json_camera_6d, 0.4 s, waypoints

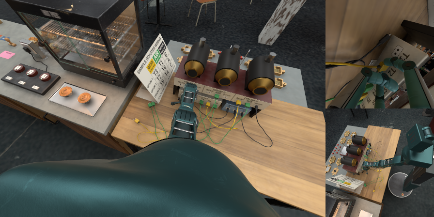R 178 -62 967, 22 -11 97, 29 -94 -17, 30, tips 0 29 107, 17 10 151, -19 11 151. Base. Head 19 60. Camera 852, 0 -50 -87
{"arm": {"position": [0.178, -0.062, 0.967], "rotation": [-0.930, -0.323, 0.174, 0.293, -0.940, -0.174], "gripper": 0.030, "thumb": [0.000, 0.029, 0.107], "index": [0.017, 0.010, 0.151], "middle": [-0.019, 0.011, 0.151]}, "base": [0.000, 0.000, 0.000], "head": [0.334, 1.052]}

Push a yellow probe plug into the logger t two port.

{"arm": {"position": [0.179, -0.064, 0.967], "rotation": [-0.930, -0.323, 0.174, 0.294, -0.940, -0.176], "gripper": 0.046, "thumb": [0.000, 0.029, 0.106], "index": [0.028, 0.016, 0.148], "middle": [-0.030, 0.017, 0.149]}, "base": [0.000, 0.000, 0.001], "head": [0.334, 1.052]}
